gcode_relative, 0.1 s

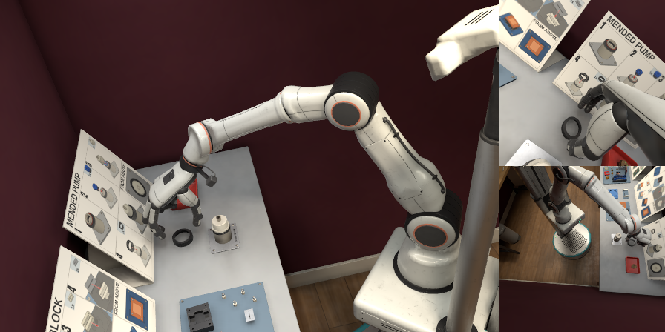R 698 226 59, 0 0 -100, 67 74 0, 80, tips 21 16 176, 34 117 178, 9 117 178, -14 57 94, -31 56 85. Base. Camera -155 887 1069, 50 -60 -62, -82 -55 -14

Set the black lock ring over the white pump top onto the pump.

G91 G1 X-0.4 Y-0.3 Z-5.0 A0.0 B0.0 C0.0 S76.3
M100 (thumb) -0.1 3.3 0.0
M100 (index) -0.2 -2.8 0.0
M100 (middle) 0.0 -2.6 0.0
